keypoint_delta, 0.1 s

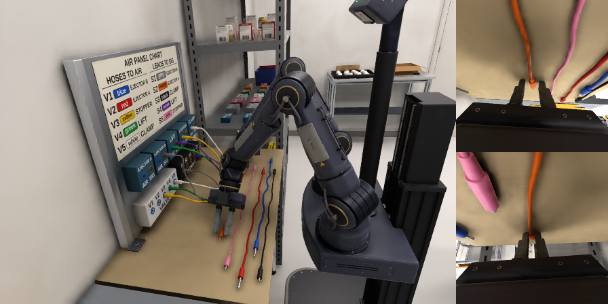R 53 575 1186, 4 71 71, -100 0 5, 11. L -64 574 672, -24 77 -59, 93 0 -37, 26. Base. Camera 1441, -3 42 91, 100 7 0

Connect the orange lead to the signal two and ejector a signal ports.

R500500500489500501511500500 L500500500476500510524500490 B500500500
